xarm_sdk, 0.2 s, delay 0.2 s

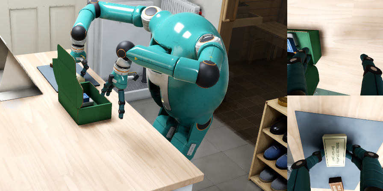R 419 -278 30, 1 -10 -99, 99 17 0, 46, tips 0 -32 145, 12 32 146, -12 31 147. L 460 219 134, 10 -16 -98, 1 99 -16, 126, tips 0 75 145, 12 -74 147, -12 -74 146. Base. Camera 1115 1517 900, -47 -77 -44, -87 49 7
right.set_servo_cartesian([419.3, -277.7, 29.9, -179.8, 5.7, 99.7])
right.set_gripper_position(313)
right.move_thumb(0.0, -32.0, 145.2)
right.move_index(11.5, 31.7, 146.3)
right.move_middle(-11.5, 31.3, 146.5)
left.set_servo_cartesian([460.0, 219.5, 133.7, -170.7, 5.6, -179.9])
left.set_gripper_position(850)
left.move_thumb(0.0, 75.2, 145.4)
left.move_index(11.5, -73.8, 146.6)
left.move_middle(-11.5, -73.6, 146.5)
base.move(0.0, 0.0, 0.0)

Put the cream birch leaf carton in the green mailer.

right.set_servo_cartesian([421.3, -273.9, 65.9, -179.8, 5.7, 100.9])
right.set_gripper_position(212)
right.move_thumb(0.0, -18.3, 142.3)
right.move_index(11.5, 20.9, 144.4)
right.move_middle(-11.5, 20.5, 144.7)
left.set_servo_cartesian([459.9, 219.2, 133.6, -170.7, 5.6, -179.9])
left.move_thumb(0.0, 74.9, 145.1)
left.move_index(11.5, -74.1, 146.5)
left.move_middle(-11.5, -74.0, 146.3)
base.move(0.0, -0.1, 0.0)
